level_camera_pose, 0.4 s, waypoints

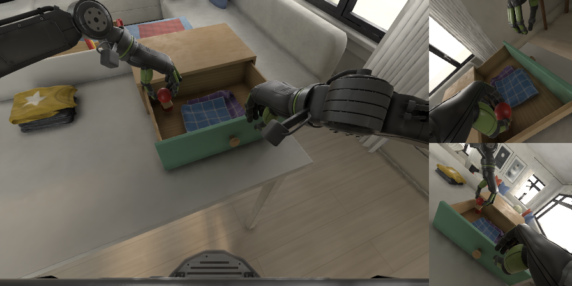R 93 343 309, -11 97 21, -46 -24 86, 8, tips 15 35 124, 21 58 125, 4 59 125, -13 59 122, -28 61 109. L -140 372 440, -2 100 -1, -93 -2 -36, 32, tips 15 -23 124, 21 -70 126, 4 -70 125, -13 -64 122, -27 -67 109. Base. Head 0 54. Camera 1377, 0 81 59, 100 0 0
R523586327489597521454476586008t500500500i500500500m500500500r500500500l500500500 L465593360498600499407498464032t500500500i500500500m500500500r500500500l500500500 B500500500 E500500

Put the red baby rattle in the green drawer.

Rt500501501 L469600355489599496407488464017t500488497i500509498m500505499l500499500
